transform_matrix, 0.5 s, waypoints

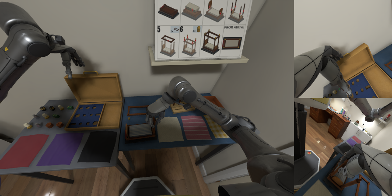R 410 -64 160, -10 4 -99, -25 97 6, 3, tips 17 40 134, 26 61 136, 7 58 135, -11 46 60. L 619 320 372, 0 0 -100, -100 0 0, 104, tips 9 10 133, 25 -112 135, 7 -113 135, -11 -113 131. Base. Head -4 45. Camera 137 -5 630, 70 -5 -71, -7 -100 0
right matrix: -0.964 -0.249 -0.099 0.410 -0.253 0.967 0.036 -0.064 0.087 0.060 -0.994 0.160; gripper: 0.003; thumb: 0.017 0.040 0.134; index: 0.026 0.061 0.136; middle: 0.007 0.058 0.135; ring: -0.011 0.046 0.060
left matrix: 0.001 -1.000 -0.003 0.619 -1.000 -0.001 -0.001 0.320 0.001 0.003 -1.000 0.372; gripper: 0.104; thumb: 0.009 0.010 0.133; index: 0.025 -0.112 0.135; middle: 0.007 -0.113 0.135; ring: -0.011 -0.113 0.131
base: 0.000 0.000 0.000
head: -0.069 0.785

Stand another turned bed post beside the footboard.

right matrix: -0.964 -0.249 -0.099 0.410 -0.253 0.967 0.036 -0.064 0.087 0.060 -0.994 0.152; gripper: 0.000; thumb: 0.017 0.049 0.131; index: 0.024 0.054 0.133; middle: 0.007 0.057 0.135
left matrix: 0.001 -1.000 -0.004 0.619 -1.000 -0.001 -0.001 0.320 0.001 0.004 -1.000 0.372
